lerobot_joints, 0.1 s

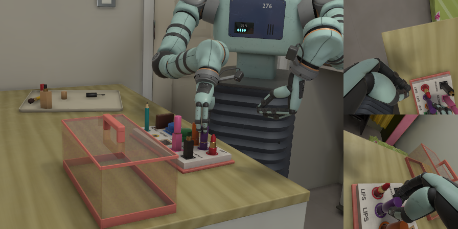R joints 52 13 -36 84 42 -100 80, 577 -30 881, 1 2 -100, 100 0 1, 14, tips 13 25 104, 20 53 105, 6 52 105. L joints 68 23 -15 48 102 -124 147, 621 116 957, -9 -88 -47, -4 -47 88, 0, tips 10 -34 103, 18 -39 104, 3 -42 105. Torso joints 263. Base. Camera 1553 234 1195, -91 -33 -27, -35 94 4
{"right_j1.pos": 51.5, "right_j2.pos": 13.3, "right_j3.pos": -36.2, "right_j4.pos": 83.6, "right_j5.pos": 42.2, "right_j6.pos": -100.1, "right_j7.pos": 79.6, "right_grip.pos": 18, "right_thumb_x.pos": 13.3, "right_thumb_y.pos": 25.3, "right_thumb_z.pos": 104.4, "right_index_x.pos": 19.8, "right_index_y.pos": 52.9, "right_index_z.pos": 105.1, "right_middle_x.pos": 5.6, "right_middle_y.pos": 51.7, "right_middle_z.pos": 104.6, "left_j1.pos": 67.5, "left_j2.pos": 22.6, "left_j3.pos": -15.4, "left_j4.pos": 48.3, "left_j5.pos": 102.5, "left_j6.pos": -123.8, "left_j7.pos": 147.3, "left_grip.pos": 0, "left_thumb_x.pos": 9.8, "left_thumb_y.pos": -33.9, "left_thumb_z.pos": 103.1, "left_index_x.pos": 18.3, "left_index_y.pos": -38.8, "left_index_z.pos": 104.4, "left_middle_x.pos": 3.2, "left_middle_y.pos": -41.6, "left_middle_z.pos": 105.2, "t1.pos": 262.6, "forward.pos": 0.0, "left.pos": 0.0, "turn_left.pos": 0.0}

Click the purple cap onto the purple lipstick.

{"right_j1.pos": 51.5, "right_j2.pos": 13.3, "right_j3.pos": -36.4, "right_j4.pos": 83.1, "right_j5.pos": 41.8, "right_j6.pos": -99.4, "right_j7.pos": 79.4, "right_grip.pos": 0, "right_thumb_x.pos": 13.7, "right_thumb_y.pos": 29.6, "right_thumb_z.pos": 103.3, "right_index_x.pos": 19.0, "right_index_y.pos": 49.6, "right_index_z.pos": 104.3, "right_middle_x.pos": 5.6, "right_middle_y.pos": 50.6, "right_middle_z.pos": 104.1, "left_j1.pos": 67.6, "left_j2.pos": 22.6, "left_j3.pos": -15.4, "left_j4.pos": 48.1, "left_j5.pos": 102.4, "left_j6.pos": -123.7, "left_j7.pos": 147.2, "left_grip.pos": 0, "left_thumb_x.pos": 10.9, "left_thumb_y.pos": -35.9, "left_thumb_z.pos": 102.5, "left_index_x.pos": 18.9, "left_index_y.pos": -40.5, "left_index_z.pos": 104.2, "left_middle_x.pos": 3.4, "left_middle_y.pos": -40.8, "left_middle_z.pos": 104.4, "t1.pos": 262.6, "forward.pos": 0.2, "left.pos": 0.0, "turn_left.pos": 0.0}
